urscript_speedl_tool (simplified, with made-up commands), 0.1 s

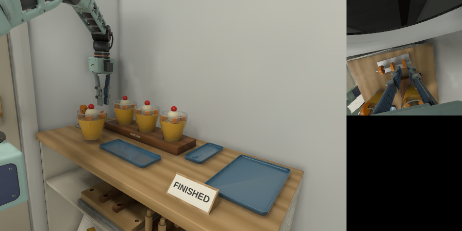R -300 194 963, 0 100 0, 57 0 82, 21. Base. Camera 298, 1 25 97, 100 -6 0

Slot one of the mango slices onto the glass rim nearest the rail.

speedl(in_tool([0.014, 0.002, 0.062, -0.01, 0.08, -0.10]), a=5)
rq_move(215)
set_base([0.000, 0.000, 0.00])
